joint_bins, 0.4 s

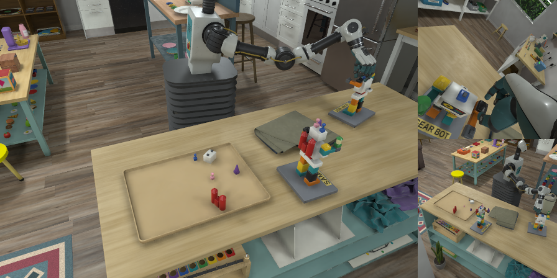R joints 76 17 51 -23 -97 43, 646 -479 233, 0 0 -100, 42 -91 0, 16, tips 15 25 124, 15 69 126, 6 43 73, -10 39 64, -22 39 59. Torso joints 262. Base. Camera -278 -1532 833, 15 77 -62, 98 -20 -1

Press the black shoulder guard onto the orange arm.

128 128 128 128 127 128 41 128 130 128 128 126 128 128 128 129 128 128 129 128 128 128 128 128 128 128
